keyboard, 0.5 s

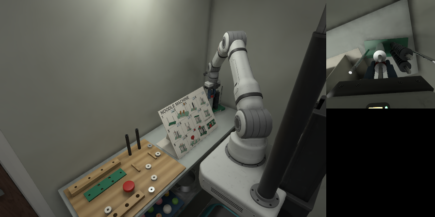R 326 658 1213, 1 100 0, 86 -1 51, 29. Base. Camera 810, -2 53 85, 100 4 0

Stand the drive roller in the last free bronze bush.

> r1 z15
